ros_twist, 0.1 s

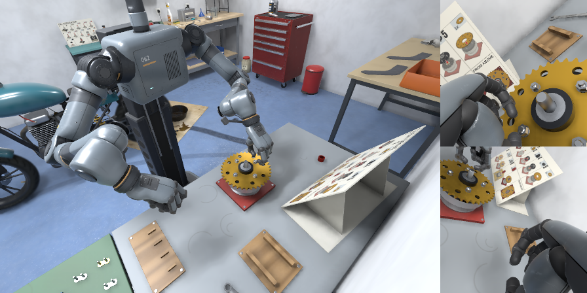R 521 -351 191, 0 0 -100, 77 64 0, 7, tips 17 30 108, 25 63 109, 6 44 74, -13 40 67. L 583 9 117, 0 0 -100, -96 26 0, 9, tips 17 -29 108, 26 -64 109, 6 -44 75, -13 -40 66. Base. Camera 850 -486 668, -51 56 -66, 77 63 -6

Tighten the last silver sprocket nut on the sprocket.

right_twist: {linear: {x: 0.000, y: 0.000, z: 0.000}, angular: {x: 0.00, y: 0.00, z: 0.00}}
right_gripper: {position: 0.007}
right_thumb: {thumb_x: 0.000, thumb_y: 0.000, thumb_z: 0.000}
right_index: {index_x: 0.000, index_y: 0.000, index_z: 0.000}
right_middle: {middle_x: 0.000, middle_y: 0.000, middle_z: 0.000}
right_ring: {ring_x: 0.000, ring_y: 0.000, ring_z: 0.000}
left_twist: {linear: {x: 0.005, y: 0.004, z: -0.007}, angular: {x: 0.00, y: 0.00, z: 0.00}}
left_gripper: {position: 0.009}
left_thumb: {thumb_x: 0.000, thumb_y: 0.000, thumb_z: 0.000}
left_index: {index_x: 0.000, index_y: 0.000, index_z: 0.000}
left_middle: {middle_x: 0.000, middle_y: 0.000, middle_z: 0.000}
left_ring: {ring_x: 0.000, ring_y: 0.000, ring_z: 0.000}
cmd_vel: {linear: {x: 0.000, y: 0.000}, angular: {z: 0.00}}
